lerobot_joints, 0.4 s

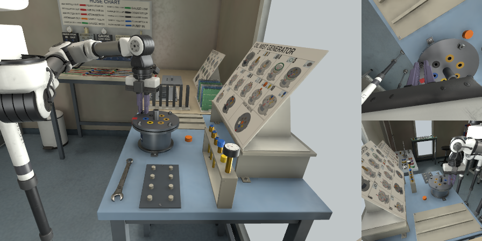R joints -90 100 71 131 70 98 74, 553 133 965, 0 0 -100, 88 -47 0, 12. Torso joints 575. Camera 486 -579 1237, 26 88 -40, 96 -26 5
{"j1.pos": -90.2, "j2.pos": 99.6, "j3.pos": 70.7, "j4.pos": 130.8, "j5.pos": 70.3, "j6.pos": 97.9, "j7.pos": 74.2, "grip.pos": 11, "t1.pos": 575.2}

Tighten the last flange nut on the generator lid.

{"j1.pos": -90.2, "j2.pos": 99.6, "j3.pos": 70.7, "j4.pos": 130.8, "j5.pos": 70.3, "j6.pos": 97.9, "j7.pos": 74.2, "grip.pos": 21, "t1.pos": 575.2}
